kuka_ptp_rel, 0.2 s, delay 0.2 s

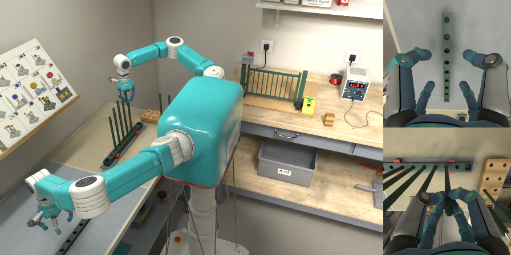R joints 90 55 -79 94 -80 87 12, 491 -211 244, 1 0 -100, -71 -70 0, 5, tips 0 -9 122, 12 0 122, 0 10 123, -7 0 122. L joints 68 95 -84 102 -81 69 66, 395 506 148, -1 0 -100, 69 72 -1, 68, tips 0 41 123, 41 0 123, 0 -41 123, -41 0 123. Torso joints 517. Base. Camera -338 1038 1132, 29 -75 -59, -94 -35 -1

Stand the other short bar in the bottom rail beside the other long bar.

R: PTP_REL {A1 -0.45, A2 -0.25, A3 -0.17, A4 -0.04, A5 -0.42, A6 -0.44, A7 0.07}
R: GRIP(0.0)
R: SET_middle({middle_x 1.0, middle_y 0.0, middle_z 0.0})
L: GRIP(68.2)
